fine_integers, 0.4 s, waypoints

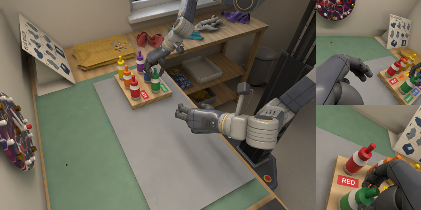R 471 -283 138, 2 1 -100, 93 -36 2, 26, tips 14 26 124, 24 68 125, 6 67 125, -10 43 56, -22 42 51. L 494 43 232, -29 -82 -50, -94 33 1, 58, tips 15 -11 124, 24 -83 126, 6 -84 125, -10 -40 66, -21 -39 59. Base. Camera 804 423 731, -31 -63 -71, -89 45 -1
47087,-28274,13817,25797,17767,363,2602,1440,2646,12436,2407,6808,12547,572,6687,12501,-1048,4289,5593,-2218,4199,5066,49421,4280,23206,12645,-17730,7199,5756,1461,-1070,12416,2395,-8302,12558,633,-8351,12526,-1034,-4042,6570,-2120,-3928,5941,0,0,0

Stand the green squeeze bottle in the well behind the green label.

47124,-28299,13825,25806,17774,348,3804,1445,1990,12428,2418,7483,12545,573,7458,12496,-1047,4089,5993,-2118,3999,5466,49414,4243,23256,12681,-17766,7148,5838,1474,-1110,12439,2392,-8366,12576,654,-8414,12539,-1043,-4110,6493,-2191,-4007,5784,-23,3,1
